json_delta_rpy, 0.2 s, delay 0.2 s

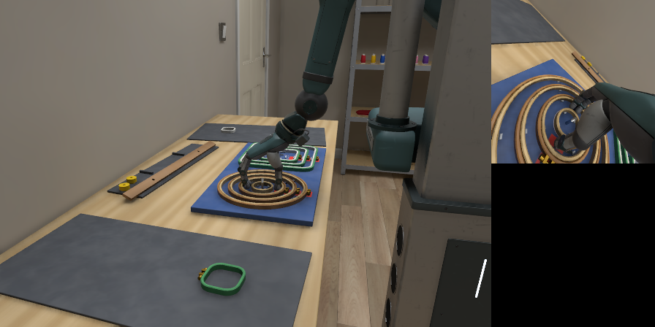R 47 449 31, 0 0 -100, 1 100 0, 59, tips 15 7 125, 21 82 125, 4 81 125. Base. Camera -806 283 400, 91 22 -34, 23 -97 0

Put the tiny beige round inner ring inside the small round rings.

{"arm": {"position": {"x": 0.2, "y": 0.4, "z": 6.3}, "grip": 0.70, "index": {"index_x": 0.0, "index_y": -1.9, "index_z": 0.1}}}
